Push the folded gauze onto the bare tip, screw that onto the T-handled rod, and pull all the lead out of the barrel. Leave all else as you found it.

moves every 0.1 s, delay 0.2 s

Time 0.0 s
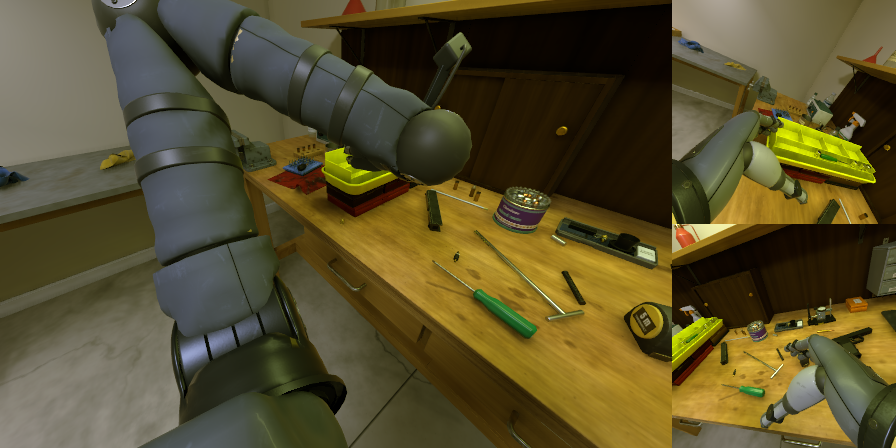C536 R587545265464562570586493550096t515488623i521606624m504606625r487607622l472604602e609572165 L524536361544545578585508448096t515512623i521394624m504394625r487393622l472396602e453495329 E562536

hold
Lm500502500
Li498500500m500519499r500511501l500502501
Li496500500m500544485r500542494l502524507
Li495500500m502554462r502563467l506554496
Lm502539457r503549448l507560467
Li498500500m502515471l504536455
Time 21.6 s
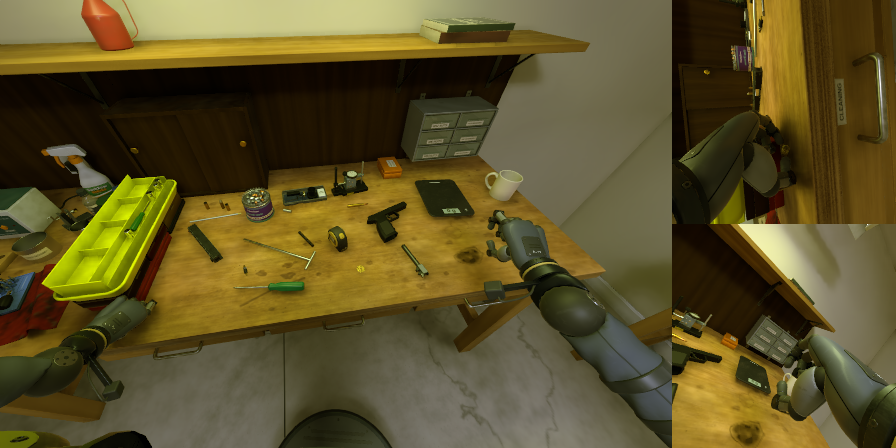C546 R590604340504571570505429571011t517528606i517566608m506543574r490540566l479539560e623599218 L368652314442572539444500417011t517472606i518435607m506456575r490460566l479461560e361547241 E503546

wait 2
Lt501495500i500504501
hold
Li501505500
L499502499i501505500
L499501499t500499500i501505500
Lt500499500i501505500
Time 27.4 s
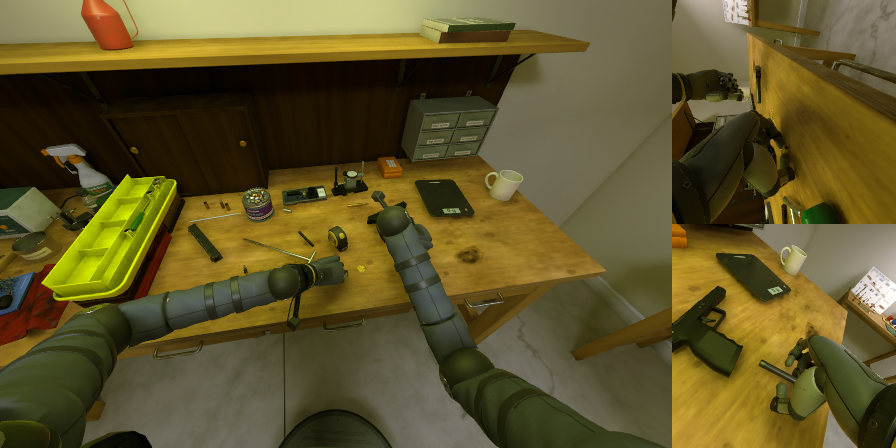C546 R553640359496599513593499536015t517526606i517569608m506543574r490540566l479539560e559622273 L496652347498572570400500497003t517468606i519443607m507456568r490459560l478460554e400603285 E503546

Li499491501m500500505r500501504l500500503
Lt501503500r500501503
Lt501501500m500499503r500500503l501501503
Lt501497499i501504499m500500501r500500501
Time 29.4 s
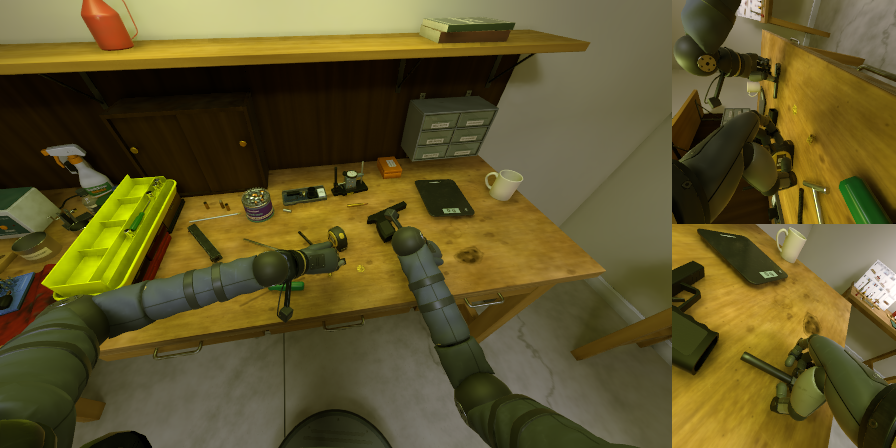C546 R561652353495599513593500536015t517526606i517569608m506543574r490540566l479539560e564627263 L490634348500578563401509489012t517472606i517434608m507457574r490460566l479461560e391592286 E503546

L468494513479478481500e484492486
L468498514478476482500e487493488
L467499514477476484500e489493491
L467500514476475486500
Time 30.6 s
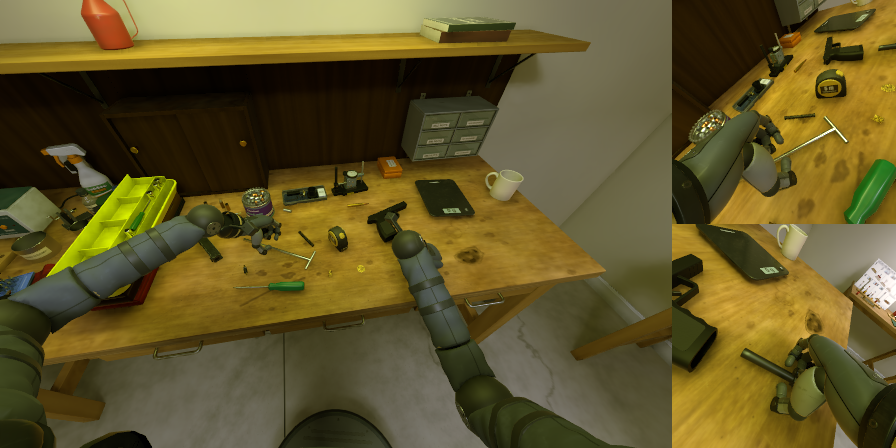C546 R562653353495599513593500536015t517526606i517569608m506544574r490540566l479539560e564627263 L453639360524597492463501407012t517472606i517434608m507457574r490460566l479461560e382587279 E503546

hold
R500502500
hold
hold
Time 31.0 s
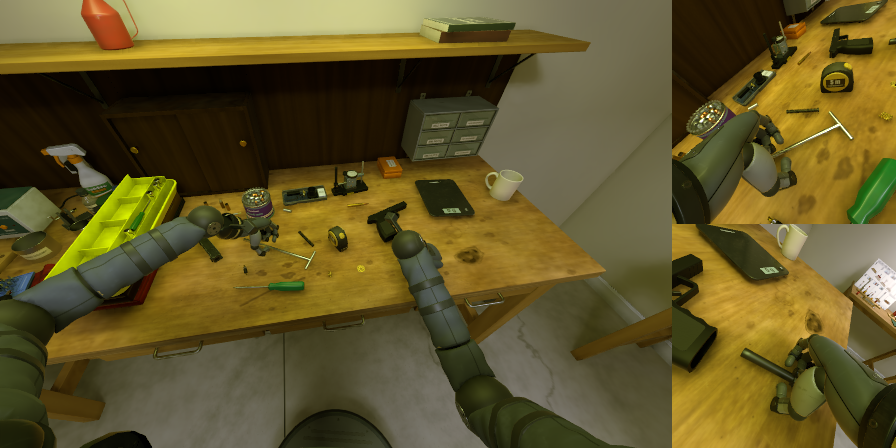C546 R562653353495599513593500536015t517526606i517569608m506544574r490540566l479539560e564627263 L452640361525596491464500407012t517472606i517434608m507457574r490460566l479461560e382587280 E503546

R500503500m500500502
hold
hold
hold
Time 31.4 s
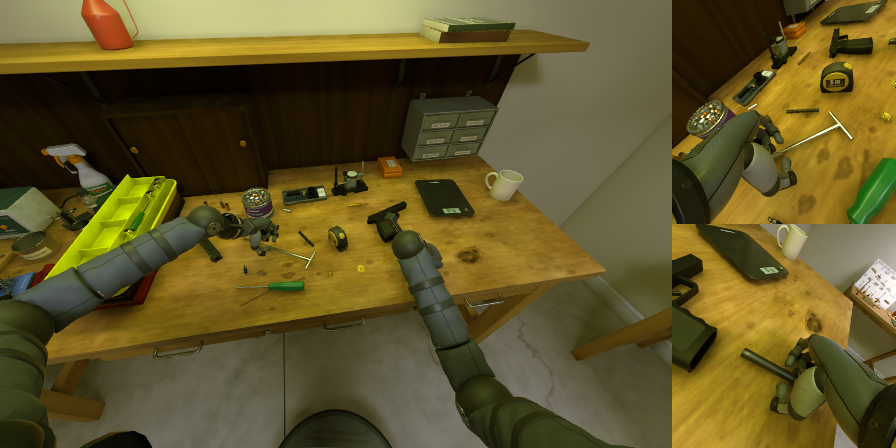C546 R562653353495599513593500536015t517526606i517569608m506543574r490540566l479539560e564627263 L452640361525596491464500407012t517472606i517434608m507457574r490460566l479461560e382587280 E503546

hold
hold
hold
hold
hold
hold
Rm500500503
hold
hold
L501500500
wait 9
R500504500
hold
hold
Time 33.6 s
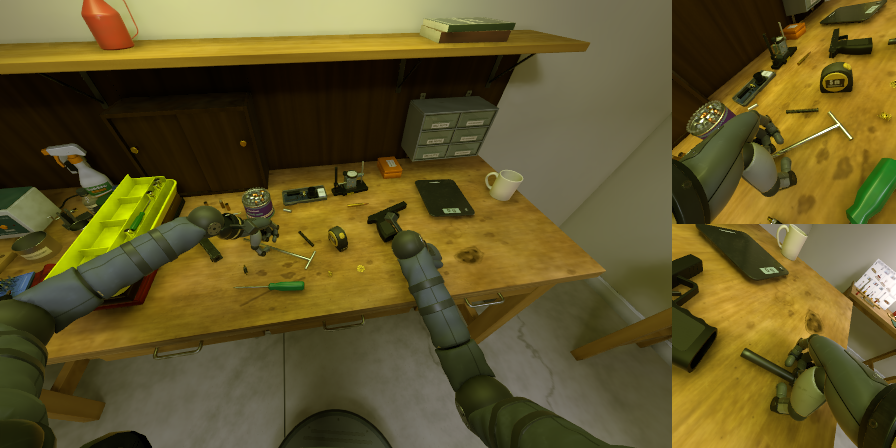C546 R562653353495599513593500536015t517526606i517569608m506543574r490540566l479539560e564627263 L452640361525596491464500407012t517472606i517434608m507457574r490460566l479461560e382587280 E503546

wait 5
Rm499501502
hold
hold
Rt500505500i500495500m500500501 L500503503
Rm501500501 L500508506
Ri500495500 L500514510
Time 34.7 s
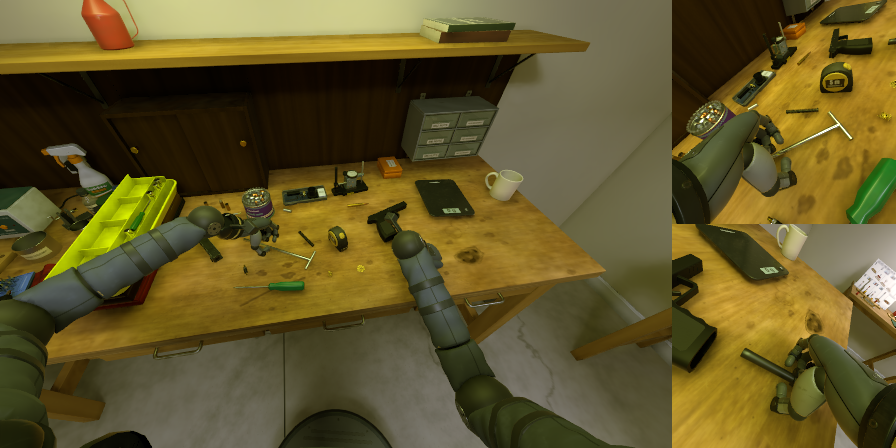C546 R562653353495599513593500536015t517526606i517569608m505544573r490540566l479539560e564627263 L452640361525597491464500407012t517472606i517434608m507457574r490460566l479461560e382587280 E503546

Ri500495500 L500519513
Ri500495500 L500520513500499500500
Rt500502500i500495500 L500519511
Rt500503500i500495500 L500517506
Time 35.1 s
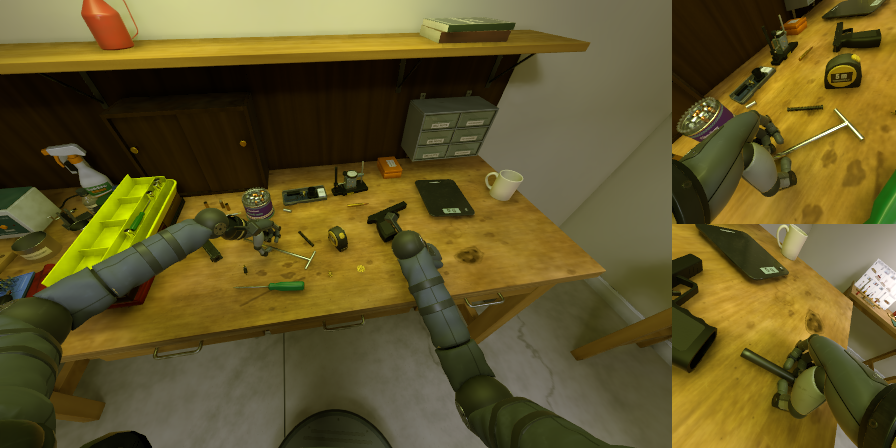C546 R562653353495599513593500536006t517531606i518561608m507544573r490540566l479539560e564627263 L452647366525596491465500407012t517472606i517434608m507457574r490460566l479461560e386590282 E503546

Rt501504500i501495500 L500513503
Rt501501499i501497498 L500509501
Rt501507496i502492495m500500499r500501498l500500498 L500506501
Rt501512493i502487492m500500497r500500497
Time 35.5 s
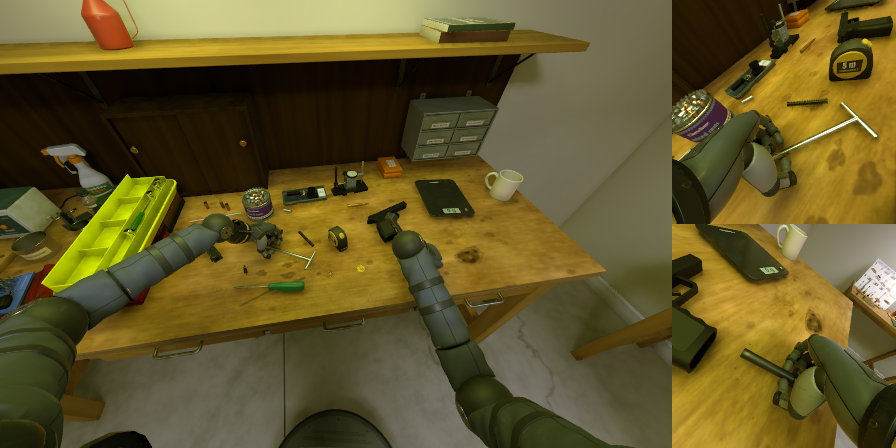C546 R562653353495599513593500536003t517533607i518558609m507543573r490540566l479539560e564627263 L452653368525596491465500406012t517472606i517434608m507457574r490460566l479461560e388592283 E503546

Rt501514493i502486492m500500497r500500497l501500497
Rt502514493i503486492m500500497r500500497
Ri502486492m500500497r500500497l501501497
Rt502514493m500500497r500500497 Lt500499501
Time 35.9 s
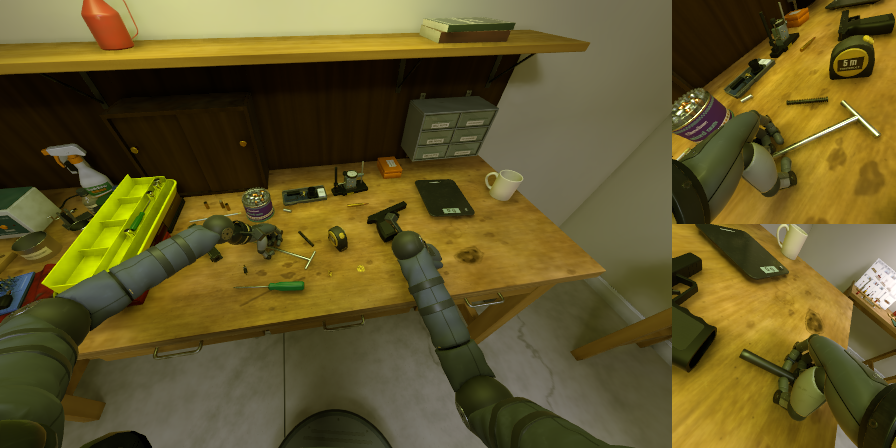C546 R562654353495599513593500536001t518534605i520557607m507544570r490540563l479539557e564627263 L452653368525596491465500406012t517472606i517434608m507457574r490460566l479461560e389593283 E503546

Rm500500497r500500497l500500498
Rm500500497r500500497l500500498 Lt500496500i500504500
Lt500495500i500505500
Rm500501498r499501498l500501498 Li501505500
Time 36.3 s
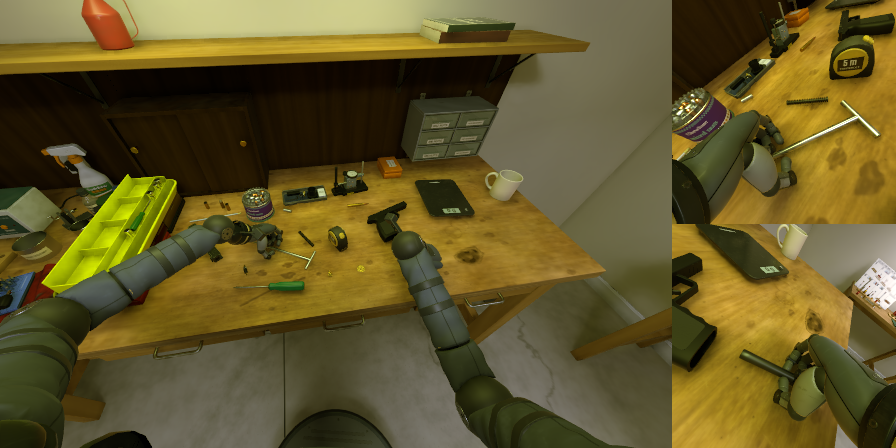C546 R562654353495599513593500536001t518534605i519557607m507544565r491540559l479540553e564628263 L452653368525597491465500406010t517471606i517435608m507457574r490460566l479461560e389593283 E503546

Li501505500
Li501505500
Rr500502499l500501499 Lt500498500i500505500
Lt500497500i500505500
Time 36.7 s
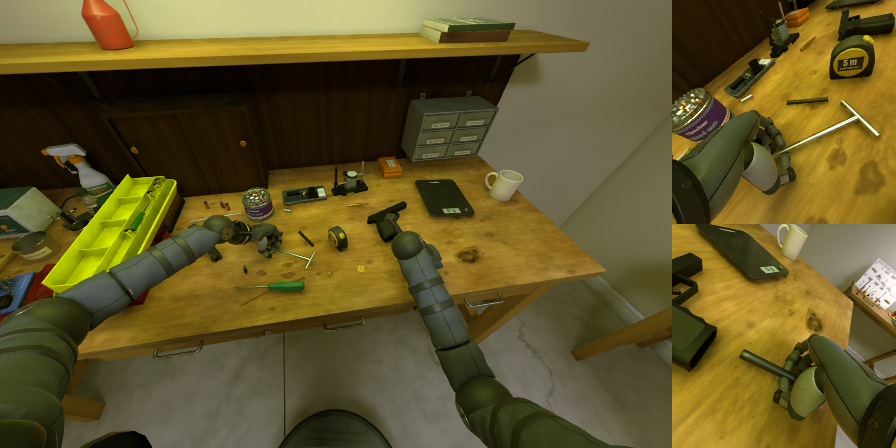C546 R562654353495599513593500536001t518534605i519557607m507545563r490541557l479541552e564628263 L452653368525597491465500406003t518467606i519442608m507457574r490460566l479461560e389593283 E503546

Lt500496500i500505500
Lt500500499i500501499
Lt501498498i501503497m500500498r500500499l500500499
Lt500495497i501505496m500500497r500500497l501500497
Lt500494497m500500497
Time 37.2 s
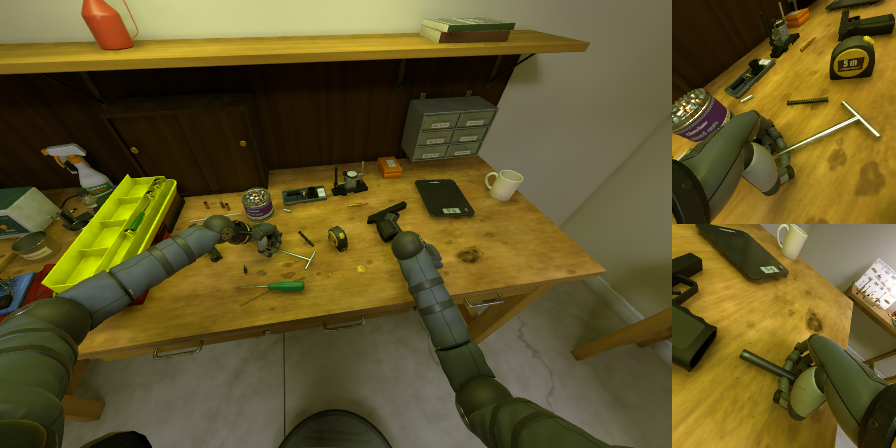C546 R562654353495599513593500536001t518534605i519557607m507545563r490542556l478542551e564628263 L452653368525596491465500406000t518466606i519445608m507457574r490460566l479461560e389593283 E503546

Lt500494498i501506498m500500497r500500497l501499497
L500501500m500500497r500500497l501500497
Lm500500497l500500498
Li501506497m500500497r500500497l500500498
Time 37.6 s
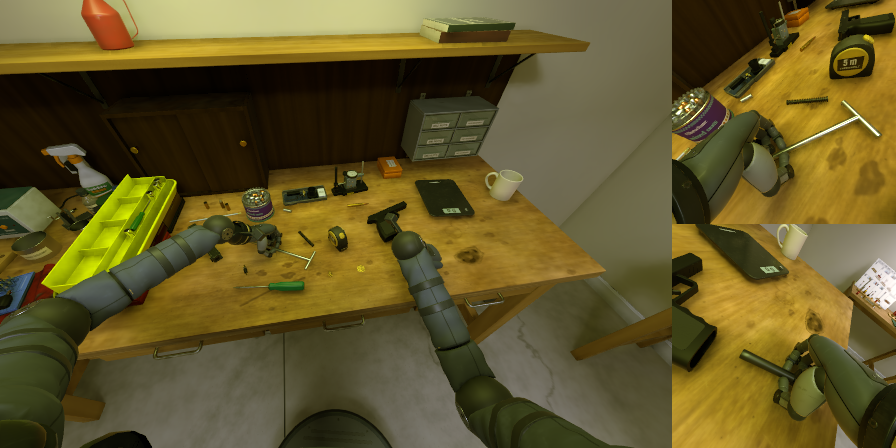C546 R562654353495599513593500536001t518534605i519557607m507545563r490542556l478542551e564628263 L452653368525596491465500406000t518465605i519446607m507456570r491460562l479461556e389593283 E503546

hold
Lm500500497r499499497l500499498
hold
Lm500500497l500499498
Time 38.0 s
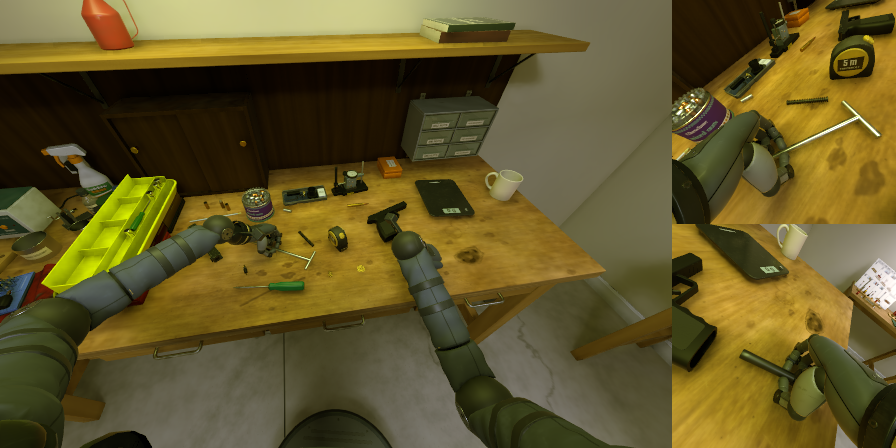C546 R562654353495599513593500536001t518534605i519557607m507545563r490542556l478542551e564628263 L452653368525596491465500406000t518465606i519446607m507456567r491460559l479461553e389593283 E503546

hold
R500501500 Lm500499498r500499499l500499499
R499497500
R497492499499498500500
R491482496499494500500t501512493i502487493m500500499r500501499 Lr500498499
